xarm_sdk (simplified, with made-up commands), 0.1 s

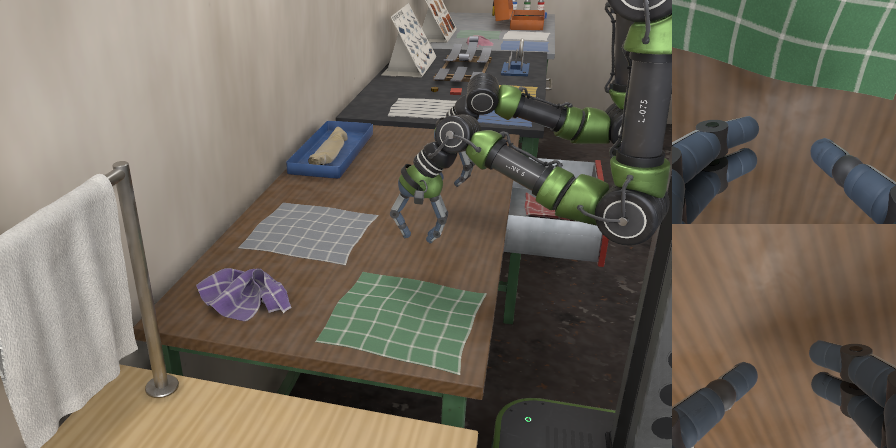R 413 -199 945, 0 -1 -100, -96 28 0, 34, tips 0 -26 146, 12 25 147, -12 25 147. L 439 117 944, 0 0 -100, 100 3 0, 34, tips 0 26 145, 12 -25 147, -12 -25 147. Base. Camera 250 1348 1585, 26 -86 -45, -96 -28 -3
right.set_servo_cartesian([413.3, -199.2, 945.0, -179.9, -0.6, -106.4])
right.set_gripper_position(229)
right.move_thumb(0.0, -26.2, 145.7)
right.move_index(11.5, 24.8, 146.6)
right.move_middle(-11.5, 25.1, 146.8)
left.set_servo_cartesian([438.7, 116.9, 943.6, -179.9, -0.2, 91.6])
left.set_gripper_position(228)
left.move_thumb(0.0, 26.3, 145.5)
left.move_index(11.5, -24.7, 146.9)
left.move_middle(-11.5, -24.7, 146.6)
base.move(0.0, 0.0, 0.0)

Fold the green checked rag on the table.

right.set_servo_cartesian([415.8, -134.3, 939.8, -180.1, -0.1, -98.1])
right.set_gripper_position(230)
right.move_thumb(0.0, -26.6, 145.6)
right.move_index(11.5, 24.4, 146.5)
right.move_middle(-11.5, 25.2, 146.8)
left.set_servo_cartesian([435.3, 101.9, 939.5, -179.9, -0.2, 87.4])
left.move_thumb(0.0, 26.6, 145.4)
left.move_index(11.5, -25.2, 146.8)
left.move_middle(-11.5, -24.7, 146.5)
